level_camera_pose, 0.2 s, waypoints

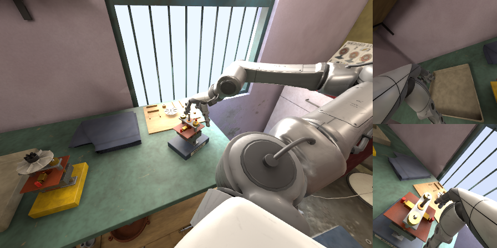R 45 372 504, -4 100 4, -72 -5 69, 100, tips 9 -8 133, 25 112 135, 6 106 135, -11 44 71. L -600 222 118, 0 100 0, 81 0 -59, 104, tips 9 10 133, 25 -112 135, 6 -113 135, -11 -113 131. Base. Head -54 38. Camera 497, 0 62 78, 100 0 0
R511593376496600504428495569100t500500500i500500500m500500500r500500500 L350555279500600500581500441104t500500500i500500500m500500500r500500500 B500500500 E500500

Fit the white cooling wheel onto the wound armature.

R511593376495600504428494570104t499498499i501501500m500506500
